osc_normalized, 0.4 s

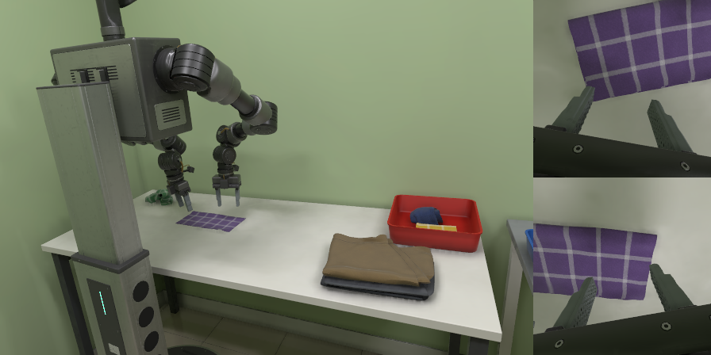R 429 -57 83, -4 1 -100, 33 -94 -2, 68. L 346 109 83, 15 -6 -99, -38 -93 0, 68. Base. Camera -743 -928 636, 83 48 -30, 48 -88 -8

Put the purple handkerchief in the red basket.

[0.085, 0.245, -0.104, -0.040, 0.091, -0.345, -0.23, 0.029, -0.202, -0.106, -0.003, -0.011, 0.336, -0.24, 0.000, 0.000, 0.000]
